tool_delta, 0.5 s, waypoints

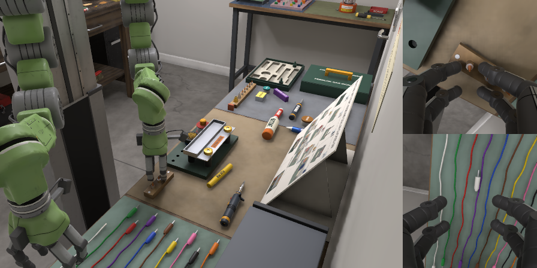R -270 560 405, 0 100 1, 97 0 -26, 56, tips 19 -36 146, 18 36 146, -18 36 147, -18 -36 146. L -123 661 783, 0 100 0, 7 0 -100, 20, tips 18 18 146, 18 -18 146, -18 -18 147, -18 18 146. Base. Camera 1551, 0 56 83, 100 -1 0

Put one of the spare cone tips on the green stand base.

R499500501500500500499t500500500i500500500m500500500r500500500 L500500502500500500492t500496500i500504500m500505500r500495500 B500501500
